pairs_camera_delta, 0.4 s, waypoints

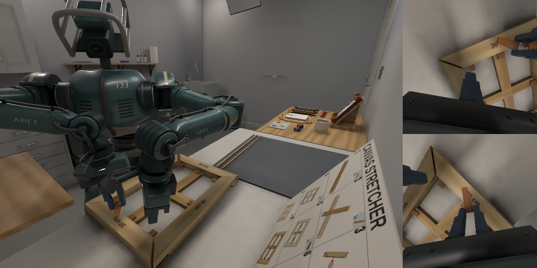R -219 178 490, 18 94 28, -93 26 -27, 18. L -114 195 441, -15 88 45, -32 -47 82, 0. Base. Camera 422, 0 -94 -35

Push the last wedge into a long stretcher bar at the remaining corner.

R: position x=+38 y=+9 z=+2 rotation rx=-2.6 ry=-17.3 rz=-2.3 grip=-18 | L: position x=+29 y=+10 z=-10 rotation rx=+4.9 ry=-13.5 rz=-3.4 | base forward=+0 left=+0 turn_left=+0.0
